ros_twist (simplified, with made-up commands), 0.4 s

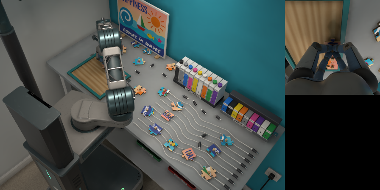R 450 217 48, 0 0 -100, 62 -78 0, 6, tips 0 -13 157, 13 0 157, 0 13 157, -13 0 157. Base. Camera -429 -682 1270, 51 37 -77, 60 -80 1

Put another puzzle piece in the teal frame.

twist: {linear: {x: 0.004, y: -0.003, z: -0.009}, angular: {x: 0.00, y: 0.00, z: 0.04}}
gripper: {position: 0.000}
thumb: {thumb_x: 0.000, thumb_y: 0.000, thumb_z: 0.000}
index: {index_x: 0.000, index_y: 0.000, index_z: 0.000}
middle: {middle_x: 0.000, middle_y: 0.000, middle_z: 0.000}
ring: {ring_x: 0.000, ring_y: 0.000, ring_z: 0.000}
cmd_vel: {linear: {x: 0.000, y: 0.000}, angular: {z: 0.000}}
